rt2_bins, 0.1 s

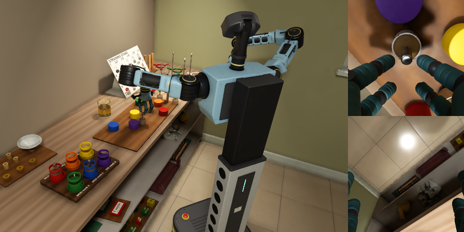R 394 -264 284, 0 0 -100, 0 100 0, 112, tips 19 -66 131, 19 66 131, -19 66 131, -19 -66 131. L 483 278 97, 0 0 -100, 99 17 0, 23, tips 19 19 131, 19 -20 131, -19 -19 131, -19 20 131. Base. Camera -860 782 927, 76 -40 -51, -43 -90 6

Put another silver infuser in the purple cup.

0 128 128 128 128 128 128 0 128 128 128 128 128 128 128 128 128 128 128 128 128 128 127 128 128 128 228 128 131 127 128 127 126 128 127 126 128 129 126 128 128 128
